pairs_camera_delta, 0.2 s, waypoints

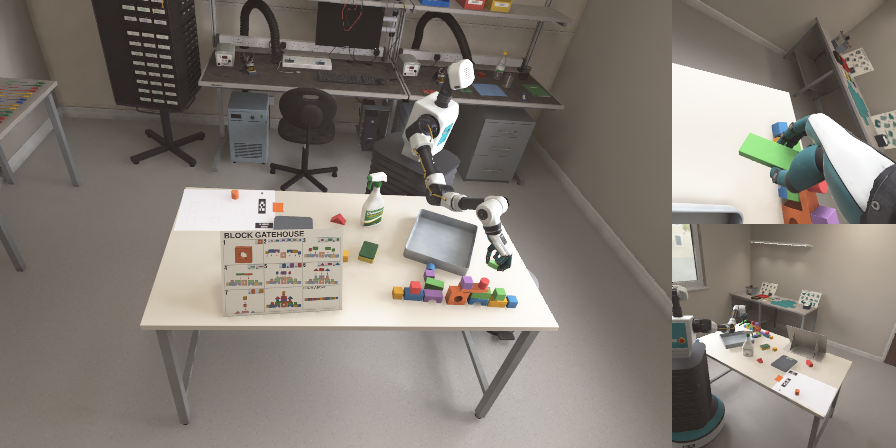R 610 155 1696, -22 81 54, 79 47 -39, 31, tips 15 23 125, 23 69 126, 6 69 125, -10 42 56, -22 42 51. Base. Camera 1256, 10 -77 -63

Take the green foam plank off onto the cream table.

position x=+39 y=+5 z=+9 rotation rx=+1.7 ry=+18.1 rz=+4.2 grip=-14 thumb thumb_x=+1 thumb_y=+11 thumb_z=-2 index index_x=-1 index_y=-6 index_z=-1 middle middle_x=-1 middle_y=-4 middle_z=-1 ring ring_x=+0 ring_y=+0 ring_z=+0 little little_x=+1 little_y=-1 little_z=+1 | base forward=+1 left=+0 turn_left=+0.1
